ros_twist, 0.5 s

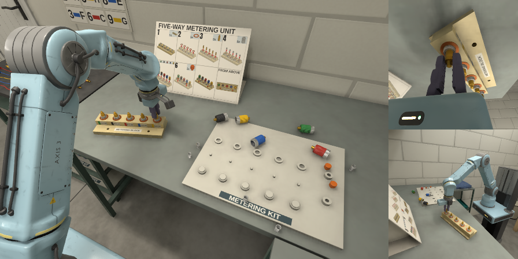R 607 104 74, 0 -1 -100, -100 0 0, 13. Base. Camera 118 -313 599, 63 33 -70, 42 -91 -5

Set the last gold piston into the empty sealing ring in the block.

twist: {linear: {x: 0.000, y: 0.000, z: -0.016}, angular: {x: 0.00, y: 0.00, z: 0.00}}
gripper: {position: 0.010}
cmd_vel: {linear: {x: 0.000, y: 0.000}, angular: {z: 0.000}}
